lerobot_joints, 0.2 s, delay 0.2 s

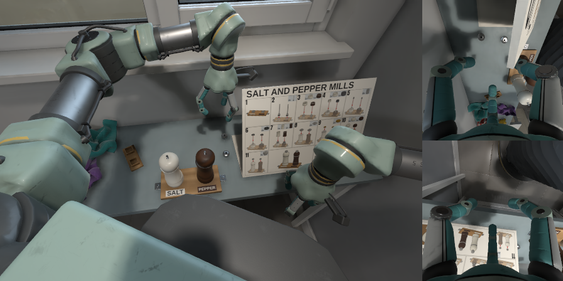R joints 80 35 -95 129 -137 105 142, 365 -123 88, 0 0 -100, -15 99 0, 63, tips 0 -40 147, 34 20 147, -34 20 146. L joints 87 33 -82 93 -131 121 -102, 521 168 189, -6 -1 -100, -50 -87 4, 70, tips 0 44 147, 37 -22 147, -37 -21 146. Torso joints 362. Base. Head 21 52. Camera 96 28 609, 57 22 -79, 37 -93 0
{"right_j1.pos": 79.8, "right_j2.pos": 35.0, "right_j3.pos": -94.9, "right_j4.pos": 128.5, "right_j5.pos": -136.8, "right_j6.pos": 105.2, "right_j7.pos": 142.5, "right_grip.pos": 44, "right_thumb_x.pos": 0.0, "right_thumb_y.pos": -39.6, "right_thumb_z.pos": 146.8, "right_index_x.pos": 34.3, "right_index_y.pos": 20.0, "right_index_z.pos": 146.9, "right_middle_x.pos": -34.2, "right_middle_y.pos": 19.7, "right_middle_z.pos": 146.5, "left_j1.pos": 87.3, "left_j2.pos": 33.2, "left_j3.pos": -81.9, "left_j4.pos": 92.7, "left_j5.pos": -130.6, "left_j6.pos": 121.1, "left_j7.pos": -102.0, "left_grip.pos": 50, "left_thumb_x.pos": 0.0, "left_thumb_y.pos": 43.7, "left_thumb_z.pos": 146.9, "left_index_x.pos": 37.4, "left_index_y.pos": -22.0, "left_index_z.pos": 146.6, "left_middle_x.pos": -36.9, "left_middle_y.pos": -21.4, "left_middle_z.pos": 146.2, "t1.pos": 362.3, "forward.pos": 0.0, "left.pos": 0.0, "turn_left.pos": 0.0, "pan.pos": 21.5, "tilt.pos": 52.1}

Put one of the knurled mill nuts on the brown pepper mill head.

{"right_j1.pos": 79.7, "right_j2.pos": 35.0, "right_j3.pos": -95.0, "right_j4.pos": 128.5, "right_j5.pos": -137.0, "right_j6.pos": 105.1, "right_j7.pos": 142.5, "right_grip.pos": 44, "right_thumb_x.pos": 0.0, "right_thumb_y.pos": -40.2, "right_thumb_z.pos": 146.8, "right_index_x.pos": 34.2, "right_index_y.pos": 19.9, "right_index_z.pos": 147.0, "right_middle_x.pos": -34.3, "right_middle_y.pos": 19.9, "right_middle_z.pos": 146.4, "left_j1.pos": 73.9, "left_j2.pos": 29.3, "left_j3.pos": -77.7, "left_j4.pos": 80.9, "left_j5.pos": -135.9, "left_j6.pos": 108.1, "left_j7.pos": -96.6, "left_grip.pos": 50, "left_thumb_x.pos": 0.0, "left_thumb_y.pos": 43.6, "left_thumb_z.pos": 146.9, "left_index_x.pos": 37.8, "left_index_y.pos": -22.1, "left_index_z.pos": 146.6, "left_middle_x.pos": -37.0, "left_middle_y.pos": -21.4, "left_middle_z.pos": 146.2, "t1.pos": 363.3, "forward.pos": 0.0, "left.pos": 0.0, "turn_left.pos": 0.0, "pan.pos": 21.5, "tilt.pos": 52.1}
